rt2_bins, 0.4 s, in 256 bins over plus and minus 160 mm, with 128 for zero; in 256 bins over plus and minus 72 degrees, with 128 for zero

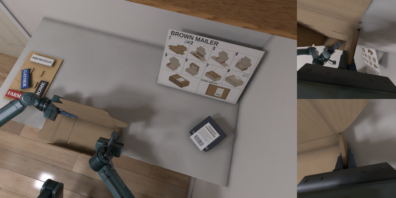R 556 -186 830, 57 5 -82, 9 -100 0, 9. L 579 39 859, 7 -94 -33, 100 7 -1, 3. Base. Camera 451 -385 1792, 33 12 -93, 36 -93 0

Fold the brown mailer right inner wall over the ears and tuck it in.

0 128 128 127 128 128 128 200 128 128 128 128 128 128 255 128 128 128
